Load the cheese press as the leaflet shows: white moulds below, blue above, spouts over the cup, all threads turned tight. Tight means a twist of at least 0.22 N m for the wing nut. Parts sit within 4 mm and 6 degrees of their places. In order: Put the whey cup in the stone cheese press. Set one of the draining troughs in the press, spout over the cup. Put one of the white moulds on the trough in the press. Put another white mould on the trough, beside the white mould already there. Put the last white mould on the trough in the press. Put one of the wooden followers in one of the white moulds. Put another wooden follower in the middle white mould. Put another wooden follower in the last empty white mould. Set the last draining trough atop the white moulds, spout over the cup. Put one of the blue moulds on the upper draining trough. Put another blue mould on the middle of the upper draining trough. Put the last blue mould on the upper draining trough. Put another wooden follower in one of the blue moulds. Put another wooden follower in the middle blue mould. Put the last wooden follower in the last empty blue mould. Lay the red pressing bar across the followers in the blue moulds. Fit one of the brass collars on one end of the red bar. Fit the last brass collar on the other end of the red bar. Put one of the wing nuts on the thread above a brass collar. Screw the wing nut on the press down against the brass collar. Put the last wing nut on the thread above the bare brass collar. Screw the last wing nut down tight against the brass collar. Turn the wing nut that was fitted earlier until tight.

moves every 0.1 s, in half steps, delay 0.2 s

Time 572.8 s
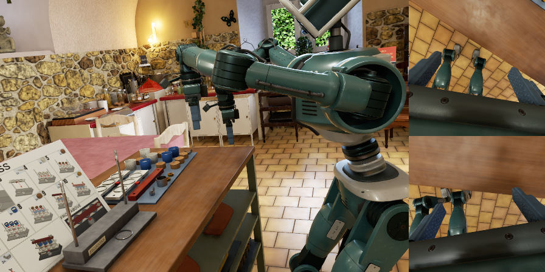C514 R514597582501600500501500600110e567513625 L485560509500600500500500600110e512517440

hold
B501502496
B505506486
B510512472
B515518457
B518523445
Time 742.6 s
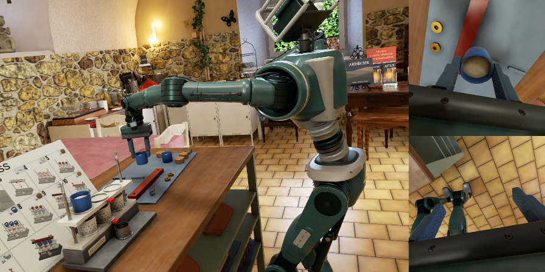C514 R564597663501600499555500583110e633513670 L422596561500600500400500508050e471532508

L473474395498510499500
L472474397498508499500
L472476397500508500500
L471476394500508500500
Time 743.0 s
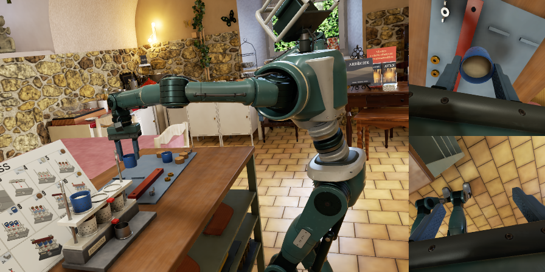C514 R564597663501600499555500583110e633513670 L416591540500600500401500515050e473530493

L472474392500508500500e514494456
L473474395498508499500e511492468
L474476398498508499500e514494471
L478478393500508500500
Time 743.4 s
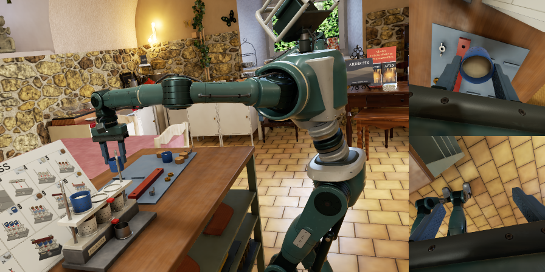C514 R564597663501600499555500583110e633513670 L410586517500600500402500521050e476530482

L485482392500508500500
L497486390500506500500
L505488391500506500500
L516492391500506500500
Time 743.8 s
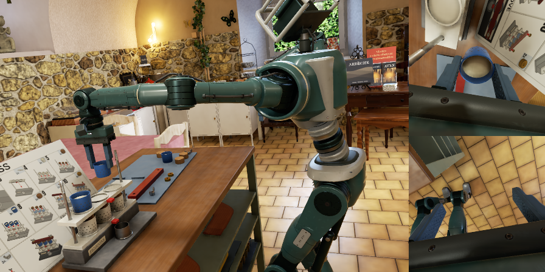C514 R564597663501600499555500583110e633513670 L407582495500600500404500527050e478529475

L521496394
L524500404497504501500
L522500422
L516500446498502499500
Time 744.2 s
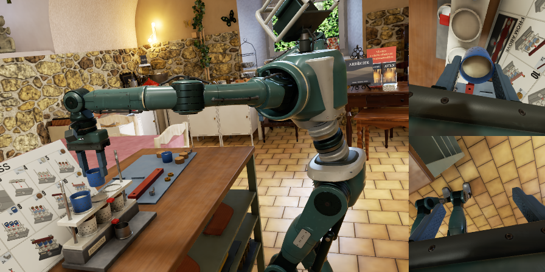C514 R564597663501600499555500583110e633513670 L410580473500600501405500530050e484531465

L510500465
L503500482
hold
hold
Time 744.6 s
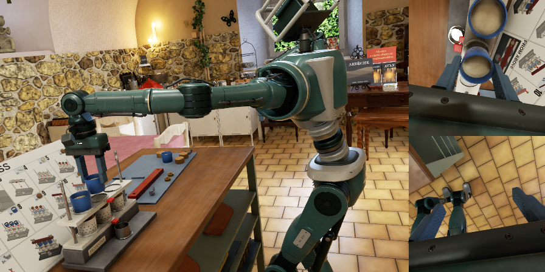C514 R564597663501600499555500583110e633513670 L413581463500600500405500531050e488532459

hold
L502512501
L501522503
L500524500502500501500
L500516500
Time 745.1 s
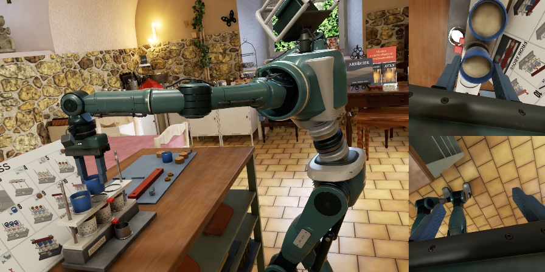C514 R564597663501600499555500583110e633513670 L413581462500600500405500531050e488533458

L500512500
L500510500
L500506500
hold
